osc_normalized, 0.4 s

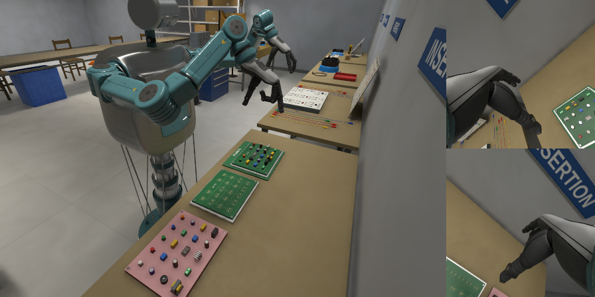R 553 -84 431, 0 0 -100, 100 0 0, 72, tips 15 -12 123, 15 105 124, 6 44 76. L 471 349 449, 0 0 -100, -100 0 0, 96, tips 15 12 123, 21 -106 124, 4 -106 125. Base. Camera 754 -714 682, -40 75 -53, 88 48 1

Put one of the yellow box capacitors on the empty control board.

[-0.038, -0.057, -0.119, 0.000, 0.000, 0.000, -0.07, 0.002, 0.078, 0.009, 0.001, -0.120, 0.007, 0.000, 0.000, 0.000, 0.000, 0.000, 0.000, 0.000, 0.000, 0.000, -1.00, 0.000, 0.000, 0.000, 0.000, 0.000, 0.000, 0.000, 0.000, 0.000, 0.000, 0.000, 0.000]
